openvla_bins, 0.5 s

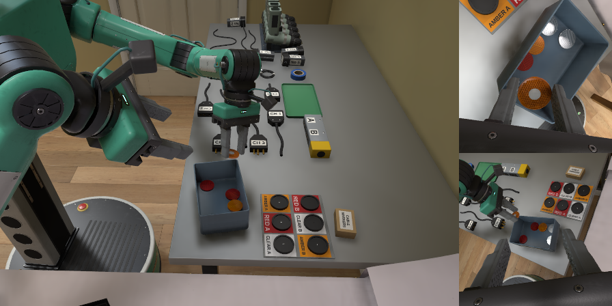R -82 -30 490, 51 15 85, 48 77 -42, 62. L 9 -6 859, -8 92 37, -79 17 -59, 39. Camera 711, 0 -74 -67

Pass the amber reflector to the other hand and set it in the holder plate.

170 83 132 163 136 186 144 159 96 107 61 114 140 82
